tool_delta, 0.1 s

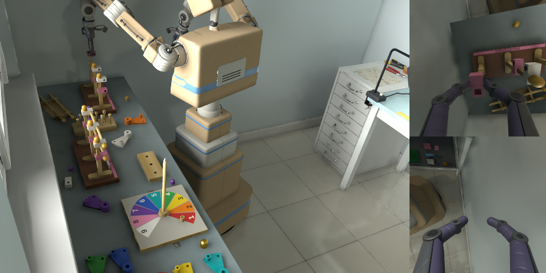R -95 869 2063, -25 93 28, -29 -34 89, 35, tips 0 -27 146, 0 25 146. L -513 830 1828, -3 100 9, 33 9 -94, 18, tips 0 16 145, 0 -18 146. Base. Camera 1051, 5 58 81, 100 -9 0

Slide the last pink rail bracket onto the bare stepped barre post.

R499501501500500500499t500500500i500500500 L501499510498500499485t500479490i500531484 B500500500
